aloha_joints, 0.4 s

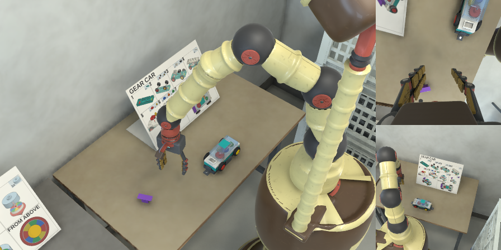R joints -26 14 37 100 -1 30 101, 476 220 122, -1 -1 -100, -96 -27 1, 75. Torso joints 279. Base. Camera -193 903 1446, 43 -50 -75, -76 -64 -1
[-0.460, 0.238, 0.639, 1.740, -0.009, 0.531, 1.767, 0.57, 0.279, 0.000, 0.000, 0.000]

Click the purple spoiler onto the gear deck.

[-0.581, 0.391, 0.592, 1.562, 0.012, 0.599, 1.759, 0.57, 0.279, 0.000, 0.000, 0.000]
